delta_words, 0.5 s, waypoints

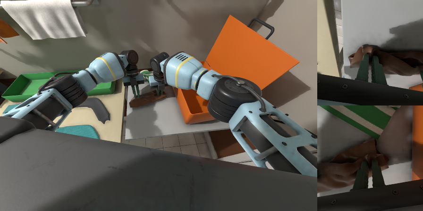R 7 495 412, 0 100 2, 98 0 20, 10. L -129 499 392, 9 88 -47, 98 0 18, 8. Base. Head 9 57. Camera 1308, 0 84 54, 100 0 0

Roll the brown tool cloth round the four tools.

R up 6 away 2 tipaway 0 open 10 L up 2 away 6 tipaway 0 open 11 B500500500 E500500
